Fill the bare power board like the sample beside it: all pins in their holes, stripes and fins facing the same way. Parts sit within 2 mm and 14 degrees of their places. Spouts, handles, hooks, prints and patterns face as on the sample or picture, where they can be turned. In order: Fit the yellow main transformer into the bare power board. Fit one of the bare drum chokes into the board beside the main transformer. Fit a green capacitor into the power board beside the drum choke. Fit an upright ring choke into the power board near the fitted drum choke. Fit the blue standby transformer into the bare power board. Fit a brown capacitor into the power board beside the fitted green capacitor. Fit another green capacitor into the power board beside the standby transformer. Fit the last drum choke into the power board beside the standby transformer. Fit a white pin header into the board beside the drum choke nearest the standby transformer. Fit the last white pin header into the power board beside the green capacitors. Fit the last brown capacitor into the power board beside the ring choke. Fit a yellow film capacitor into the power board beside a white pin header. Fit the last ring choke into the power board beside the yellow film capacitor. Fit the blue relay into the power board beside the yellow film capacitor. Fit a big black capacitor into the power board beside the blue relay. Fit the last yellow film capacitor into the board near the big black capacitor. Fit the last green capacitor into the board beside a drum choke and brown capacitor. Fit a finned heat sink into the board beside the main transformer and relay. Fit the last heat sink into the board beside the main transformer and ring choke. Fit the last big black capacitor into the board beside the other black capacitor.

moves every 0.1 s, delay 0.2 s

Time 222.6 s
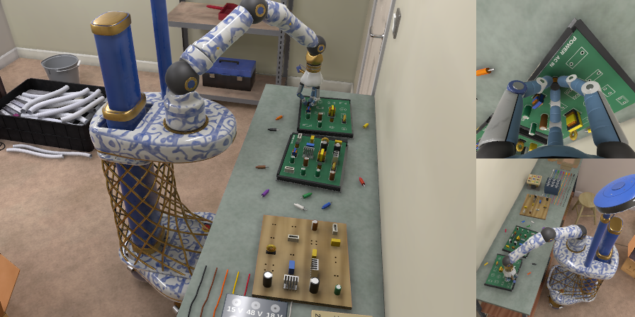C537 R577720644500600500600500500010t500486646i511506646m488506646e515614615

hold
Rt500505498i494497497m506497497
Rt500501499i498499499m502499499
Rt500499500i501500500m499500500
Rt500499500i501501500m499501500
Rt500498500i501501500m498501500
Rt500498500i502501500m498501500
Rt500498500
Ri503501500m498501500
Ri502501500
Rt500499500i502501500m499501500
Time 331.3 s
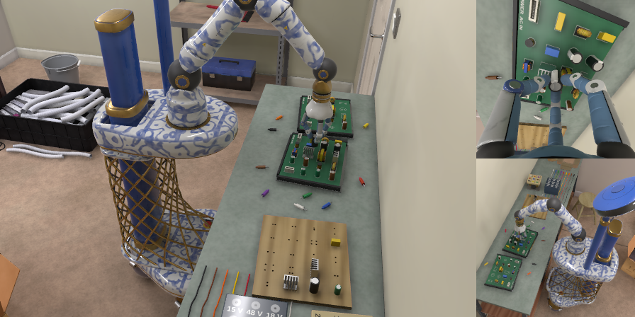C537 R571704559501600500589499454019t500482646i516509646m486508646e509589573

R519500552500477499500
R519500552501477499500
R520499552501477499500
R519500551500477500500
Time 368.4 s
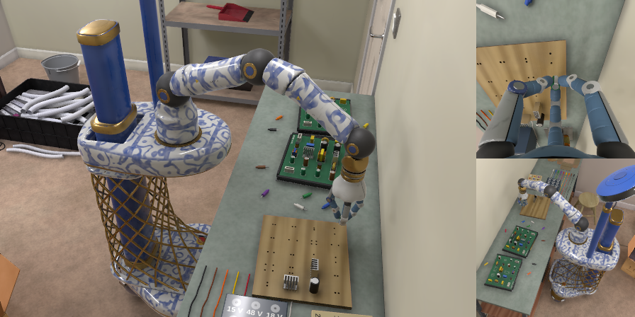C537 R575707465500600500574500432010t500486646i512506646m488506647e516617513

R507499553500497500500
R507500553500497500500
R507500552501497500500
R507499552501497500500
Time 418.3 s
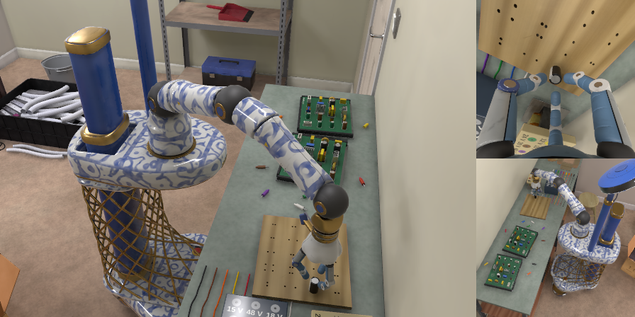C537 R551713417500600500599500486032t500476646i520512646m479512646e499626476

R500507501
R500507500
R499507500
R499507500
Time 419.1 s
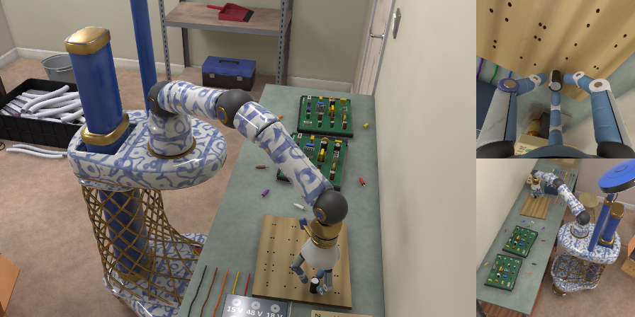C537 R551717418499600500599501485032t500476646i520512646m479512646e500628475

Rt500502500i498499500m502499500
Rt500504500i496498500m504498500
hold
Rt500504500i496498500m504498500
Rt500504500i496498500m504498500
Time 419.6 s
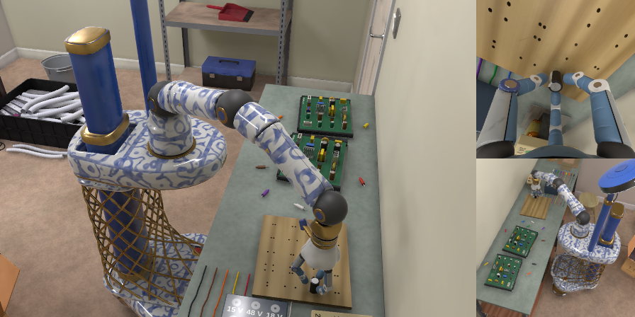C537 R551718417499600500599501485028t500478646i519511646m481511646e500628475

Rt500504500i496497500m504498500
Rt500501500i498499499m501499499
Rt500503498i494497497m505496497
Rt500507496i490494494m510494494
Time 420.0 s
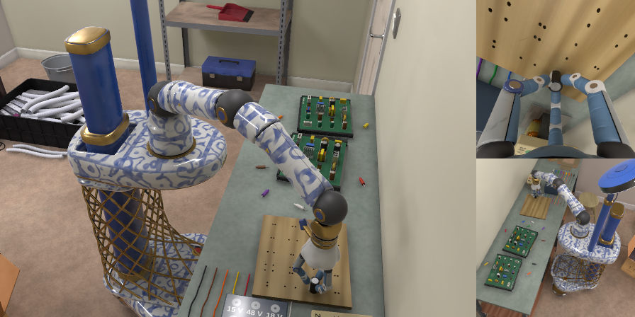C537 R551718417499600500599501485021t500481647i516509647m484510647e500628475

Rt500508496i489494494m511494494
hold
Rm510495495
hold
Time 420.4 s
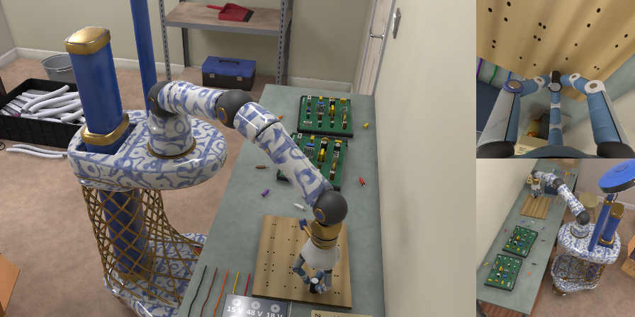C537 R551718417499600500599501485019t500482646i515508646m484509646e500628475

hold
R500497500
R500494500
R500490500
R500487500
R500485500
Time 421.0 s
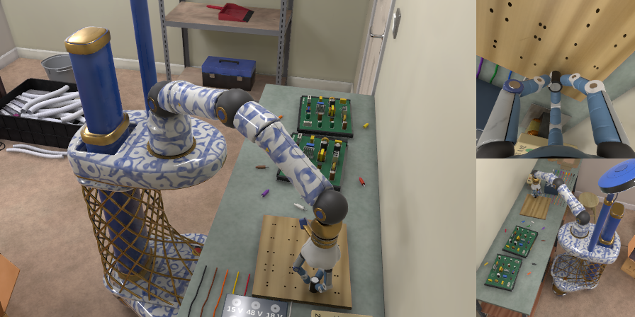C537 R551717417499600500599501485019t500482646i515508646m485509646e500628475

R500483500
R500482500
R500484500
R500490500
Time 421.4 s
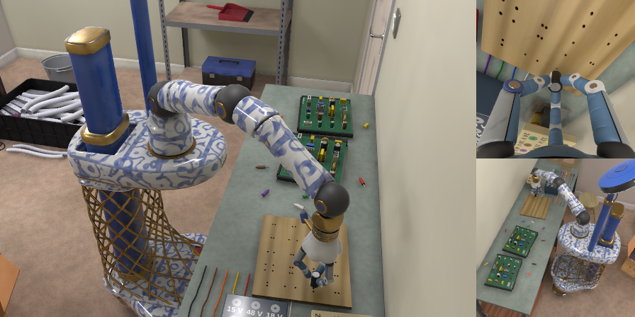C537 R551711417499600500599501485019t500482646i515508646m485509646e499625476

hold
hold
hold
B500503500
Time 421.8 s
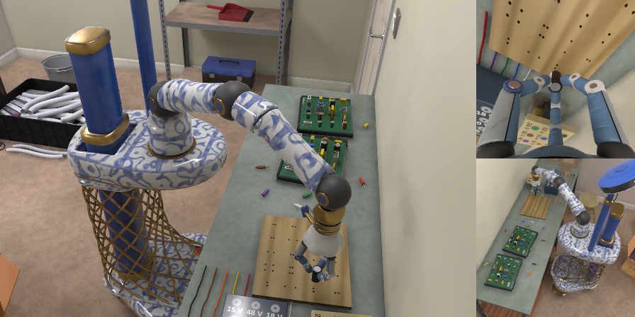C537 R551706417499600500599501485019t500482646i515508646m485509646e499623477

B500510500
B500520500
B500532500
B500541500
B500549500
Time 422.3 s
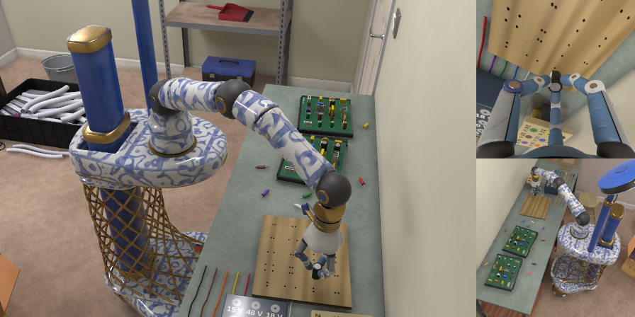C537 R552707421499600500599501485019t500482646i515508646m485509646e500624481

B501554500
B501558500
B501559500
B500557500
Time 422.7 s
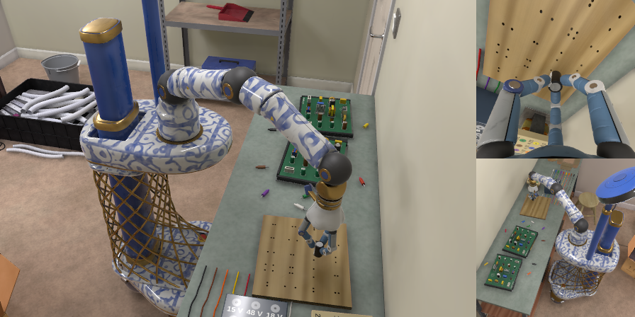C537 R556707440499600500599501485019t500482646i515508646m485509646e504624499

B500553500
B500548500
B500541500
B500531500
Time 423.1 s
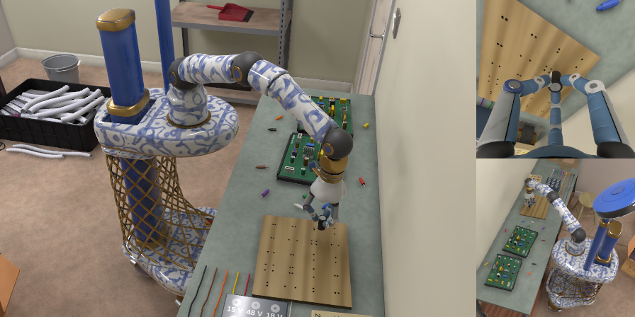C537 R562707463499600500599501485019t500482646i515508646m485509646e510623523

B500520500
B500509500
hold
hold
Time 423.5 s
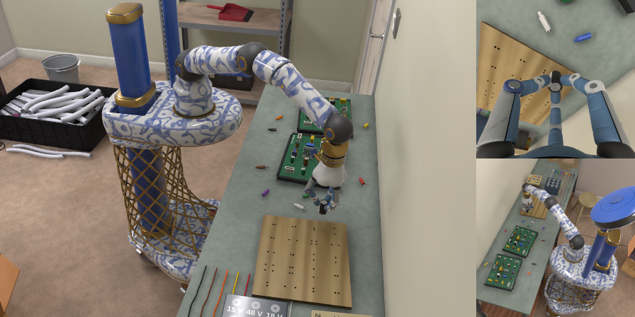C537 R565706477499600500599501485019t500482646i515508646m485509646e513623536

hold
hold
R503497510500505500500
R506495521500510500500
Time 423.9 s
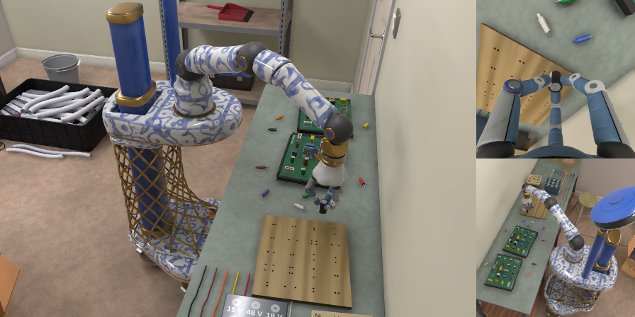C537 R565707477499600500599501485019t500482646i515508646m485509646e513623537

R509494533500513500500
R512496541500515500500
R514497548500515500500
R515497551500515500500
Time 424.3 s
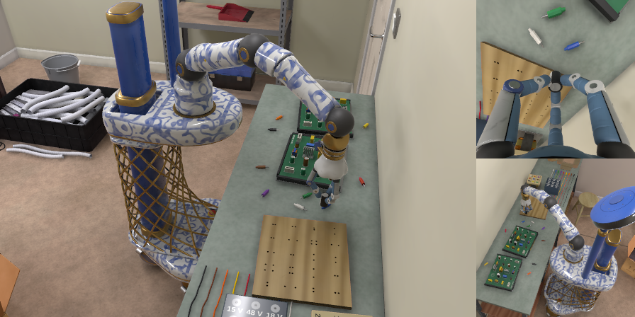C537 R567705485499600500596501473019t500482646i515508646m485509646e514617541

R515498552501515500500
R515499552501515500500
R515499551501515500500
R515498551500515500500
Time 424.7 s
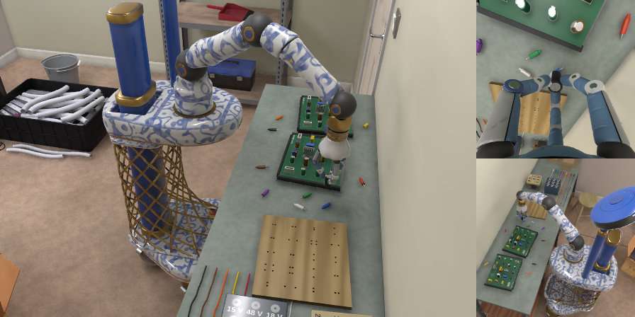C537 R573704506500600500588500453019t500482646i515508646m485509646e517607553

R515499552500515500500
R515499552501515500500
R515499551501515500500
R516499551501515500500
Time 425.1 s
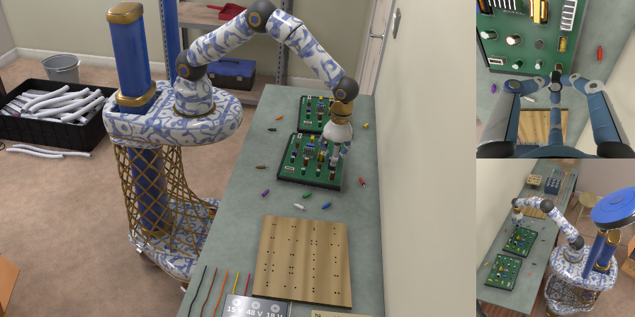C537 R580704527500600500576500435019t500482646i515508646m485509646e520602566

R516499552500514500500
R515499552500514500500
R515499552501515500500
R515499551501515500500
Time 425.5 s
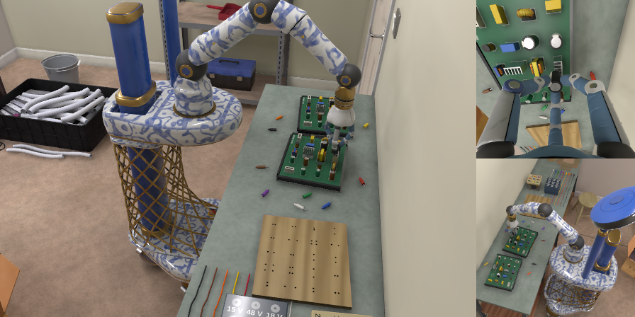C537 R586704549500600501560500420019t500482646i515508646m485509646e522600578

R515499550501515500500
R515499552501515500500
R515499552500515500500
R516499551500515499500
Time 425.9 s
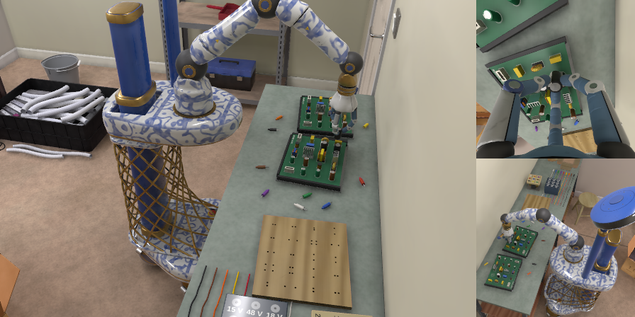C537 R593703571500600501542501409019t500482646i515508646m485509646e525600589

R516499552500515499500
R515499552501515500500
R515499552501515500500
R515499551501514500500
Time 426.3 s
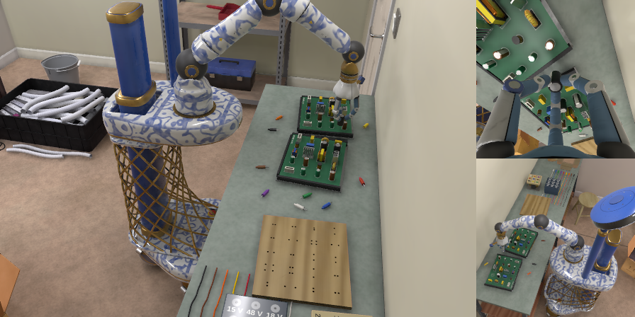C537 R599703592501600501521501402019t500482646i515508646m485509646e527602601

R516499551500514499500
R515499551500515499500
R515500551501513500500
R515501549501510500500
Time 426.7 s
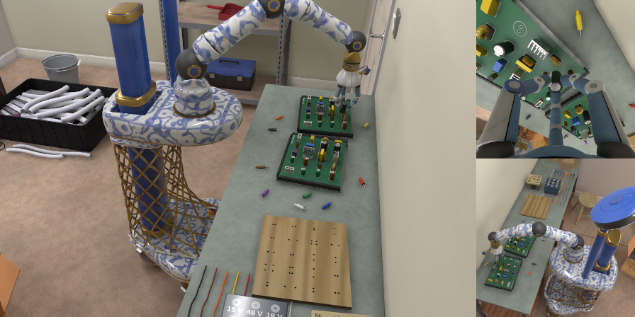C537 R606703614501600502500502400019t500482646i515508646m485509646e530609612

R512506539
R508512528500502499500
R504516515
R502517505
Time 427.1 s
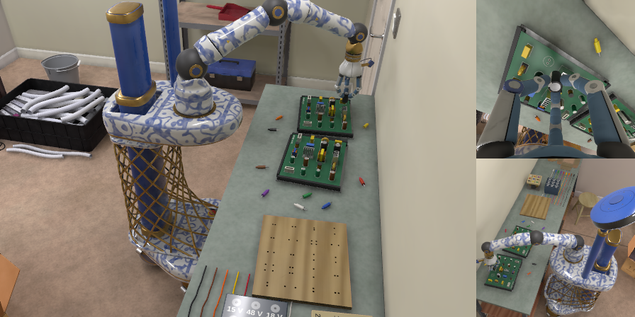C537 R612704634501600502485502401019t500482646i515508646m485509646e533619621

R500513500501500500500
R500508499
R500504499
hold
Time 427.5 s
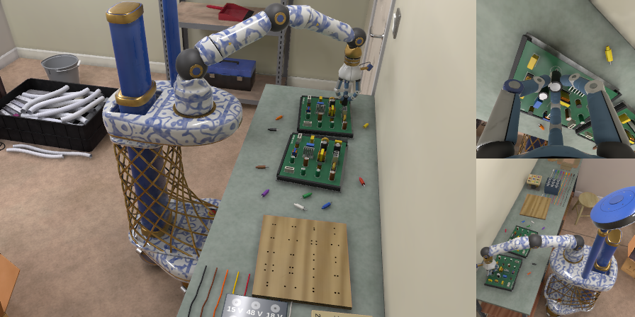C537 R613710638501600502485502401019t500482646i515508646m485509646e535624623

hold
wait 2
R499501500
R499502499499501500500
R499503500
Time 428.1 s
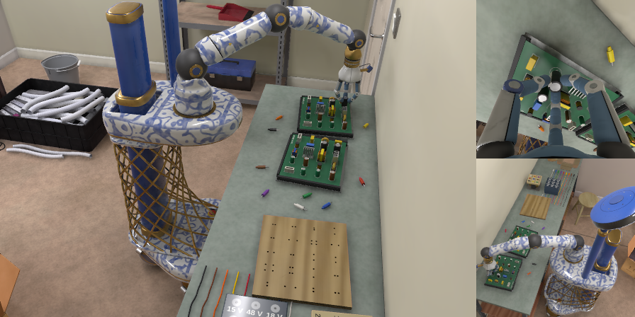C537 R613711638501600503485503401019t500482646i515508646m485509646e535624623

R499504500
R499505500
R500505500
R500505500
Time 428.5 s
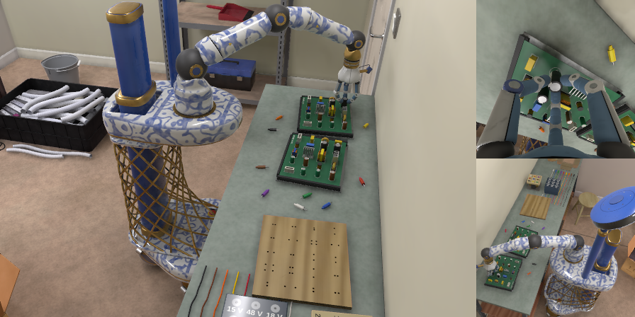C537 R612713638501600502484502401019t500482646i515508646m485509646e535624623

R500505500
R500504500
R500504500
R500503499
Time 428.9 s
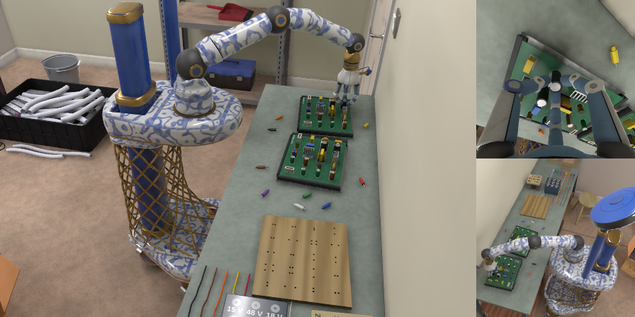C537 R612715638501600502484502401019t500482646i515508646m485509646e536626623

hold
R500500500t500508497i490495495m509495496
hold
hold
hold
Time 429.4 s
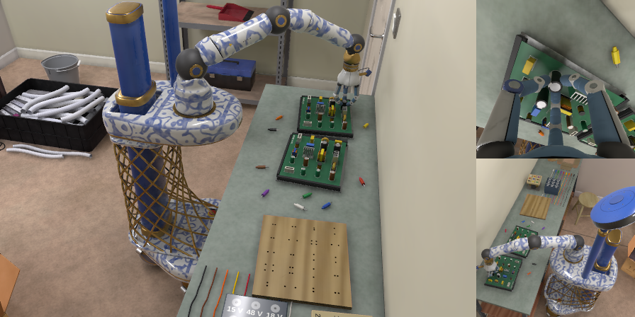C537 R612716638501600502484502401019t500482646i514508646m485509646e536626623

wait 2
Rt500505498i494497497m506497498
R500500499t500501500i499499500m501499500
Rt500499500i501500500m499500500
Rt500498500i501501500m499501500
Rt500498500i501501500m498501500
Rt500498500i502501500
hold
Rt500499500i502501500m499501500
Rt500499500i502501500m499501500
Rt500499500i502501500m499501500
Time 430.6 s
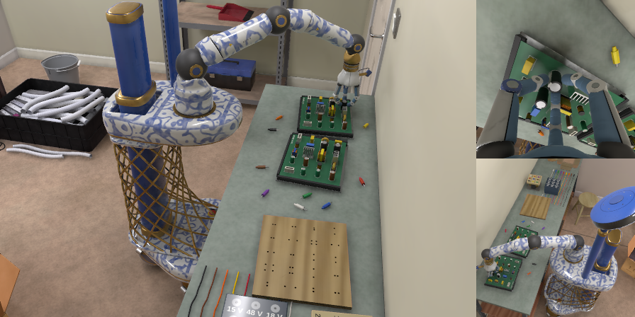C537 R612716637501600502484502401026t500479646i518510646m482510646e536626623

hold
Rt500499500m499500500
Rm499500500
R500498500
R500495500
R499489500
R499483500
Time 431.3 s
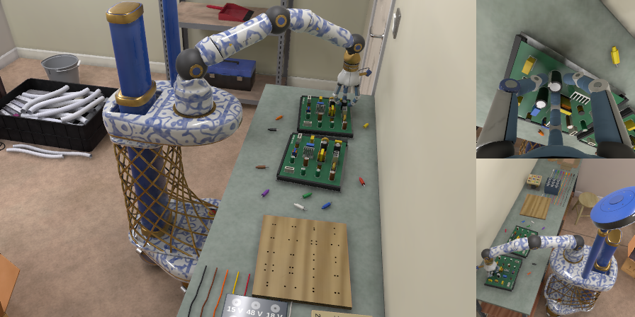C537 R612715637501600502484502401029t500477646i520511646m480511647e536626623

R499478500500498500500t500495500i504503500m496503500
R498479501500494500500t500489500i509505500m491505500
R496480502500489500500t500485500i513508500m487508500
R494483502499485500500t500483500i515509500m485509500
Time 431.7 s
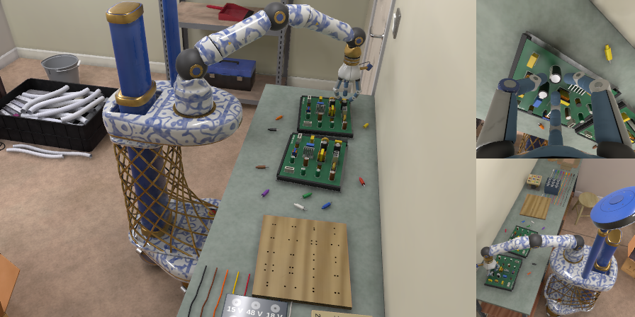C537 R612708637502600502486502401035t500474646i522513646m478513647e535623623

R493484502499483500500t500483500i516509500m484509500
R491486503500483501500t500483500i516509500m484509500
R490487503500483501500t500483500i517509500m484509500
R490488503499483500500t500483500i516509500m484509500
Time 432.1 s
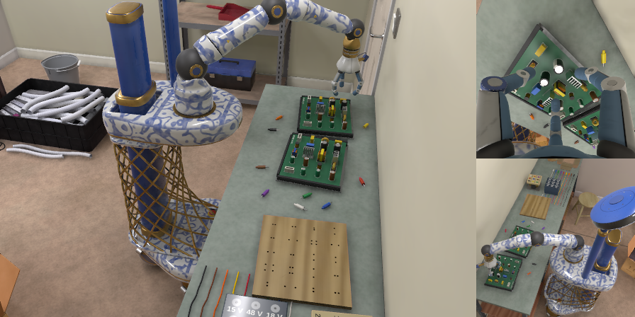C537 R610701638501600501507501400076t500453646i539523647m461523647e532617622

R488489504499483500500t500484500i516509500m484509500
R488489505500483501500t500482500i516509500m484509500
R488489505500482501500t500486500i514508499m486508499
R487491504500482500500t500493500
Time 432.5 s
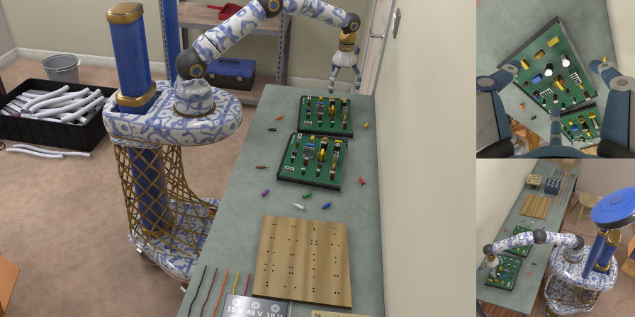C537 R606697640501600501529500404116t500434647i557533647m443533647e529611622

R486491504500483500500t500495500
R486492504499483501500
R487493504499483501500t500498500
R489494504500483501500
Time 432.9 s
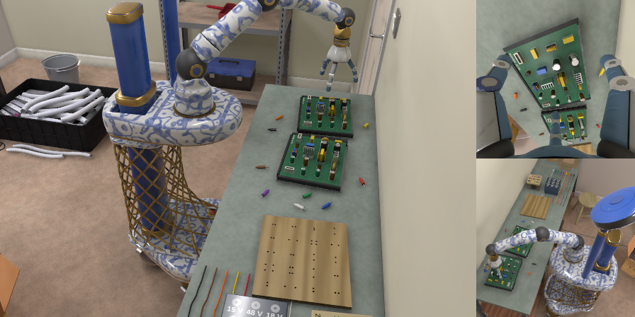C537 R600692642501600501555500416142t500418647i571541646m429541646e525605621

R492496503500484501500
R496497501500487500500
R497499501500491500500
hold
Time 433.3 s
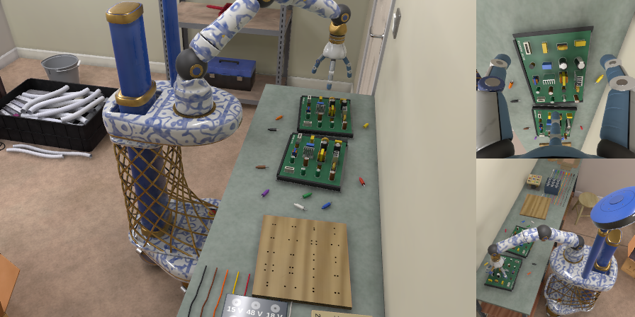C537 R596690643500600500572500430142t500417647i571541646m429541646e522602620

hold
hold
hold
hold
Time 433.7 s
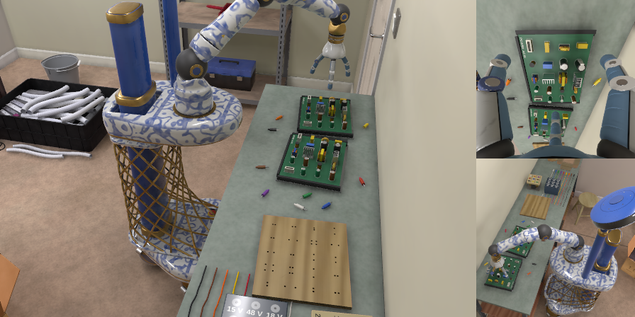C537 R595690644500600500577500436142t500417647i571541646m429541646e521601620

hold
hold
hold
hold
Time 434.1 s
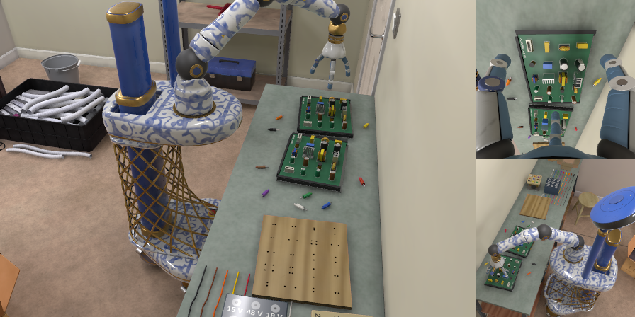C537 R595690643500600500577500436142t500417647i571541646m429541646e521601620

hold
hold
hold
hold
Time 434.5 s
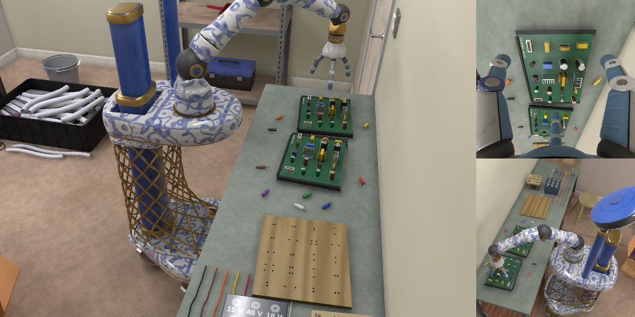C537 R595690643500600500577500436142t500417647i571541646m429541646e521601620

done
